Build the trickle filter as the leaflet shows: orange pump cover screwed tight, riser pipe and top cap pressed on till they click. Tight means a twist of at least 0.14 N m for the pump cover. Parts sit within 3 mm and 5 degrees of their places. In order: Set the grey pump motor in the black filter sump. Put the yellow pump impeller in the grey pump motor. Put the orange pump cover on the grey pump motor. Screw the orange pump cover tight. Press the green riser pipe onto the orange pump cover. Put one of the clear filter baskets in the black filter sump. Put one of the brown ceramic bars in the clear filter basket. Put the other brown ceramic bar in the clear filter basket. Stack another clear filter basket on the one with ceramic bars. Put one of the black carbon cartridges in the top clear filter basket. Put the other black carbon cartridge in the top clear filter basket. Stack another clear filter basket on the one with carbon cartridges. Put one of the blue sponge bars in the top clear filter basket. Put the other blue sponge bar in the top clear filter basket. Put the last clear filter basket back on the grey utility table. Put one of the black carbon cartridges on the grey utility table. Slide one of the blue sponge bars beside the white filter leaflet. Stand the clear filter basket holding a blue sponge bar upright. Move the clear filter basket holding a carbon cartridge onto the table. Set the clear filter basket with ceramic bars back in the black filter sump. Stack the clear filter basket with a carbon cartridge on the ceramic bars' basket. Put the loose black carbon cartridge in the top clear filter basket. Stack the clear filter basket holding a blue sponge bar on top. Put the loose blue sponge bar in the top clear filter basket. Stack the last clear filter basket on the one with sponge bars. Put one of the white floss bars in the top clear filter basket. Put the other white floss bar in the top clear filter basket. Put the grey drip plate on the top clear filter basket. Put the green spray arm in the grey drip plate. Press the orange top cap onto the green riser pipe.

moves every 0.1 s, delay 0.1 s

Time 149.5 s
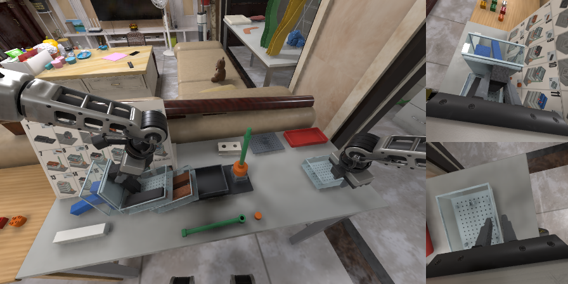C548 R617627319532594507519500402022e625532264 L433601309437577489483500599029e410521294

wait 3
R500494500 L501495500
R499487499 L501489500
R495479498500500501500 L502481500
R489473496499500503500 L502475500
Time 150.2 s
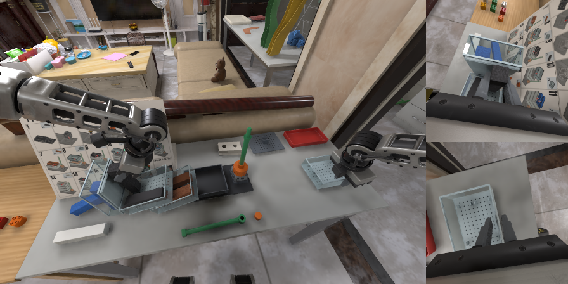C548 R616625319532594507519500402022e626531263 L434598309437577489483500599028e410519294

R477470491498499507500 L502470501
R466472486498499511500 L502469500
R460473484497500513500 L501475500
R459474484497500514500 L501483500
